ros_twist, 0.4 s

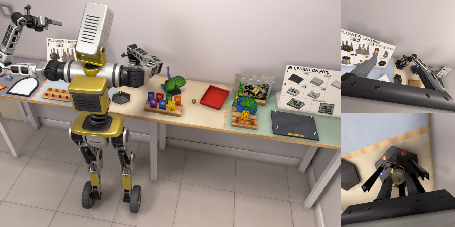R 540 -108 73, -1 0 -100, 99 -15 -1, 34. L 325 308 529, 74 -45 -51, -26 -88 40, 110. Base. Camera -1220 -496 1376, 73 5 -69, 9 -100 3

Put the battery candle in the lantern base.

right_twist: {linear: {x: 0.000, y: 0.000, z: -0.051}, angular: {x: 0.00, y: 0.00, z: 0.00}}
right_gripper: {position: 0.024}
left_twist: {linear: {x: 0.000, y: 0.000, z: 0.000}, angular: {x: 0.00, y: 0.00, z: 0.00}}
left_gripper: {position: 0.110}
cmd_vel: {linear: {x: 0.000, y: 0.000}, angular: {z: 0.000}}
